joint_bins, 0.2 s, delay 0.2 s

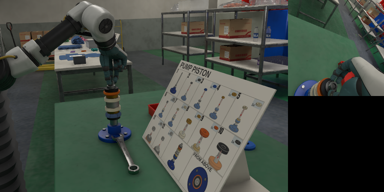R joints 25 28 99 58 -96 -39, 498 -293 1006, -1 0 -100, 58 81 -1, 20, tips 15 29 124, 24 64 125, 6 64 125, -10 40 58, -22 41 53. Torso joints 444. Base. Camera 265 -1150 1209, 36 89 -29, 92 -39 -4

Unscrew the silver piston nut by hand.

123 100 137 56 125 183 60 128 127 128 128 128 128 128 128 128 128 128 130 128 127 129 128 128 128 128
